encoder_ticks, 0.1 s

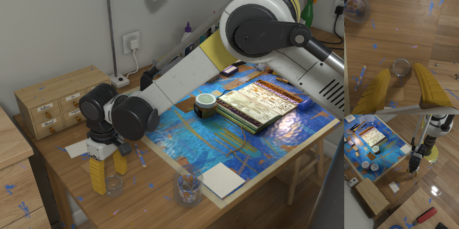R joints -68 62 138 0 90 5, 280 616 35, 0 0 -100, -89 45 0, 66. Torso joints 139. Camera -356 395 745, 80 7 -59, 9 -100 1
1275,2758,3613,2049,3074,2100,66,139

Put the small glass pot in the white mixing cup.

1274,2760,3615,2048,3072,2101,66,139
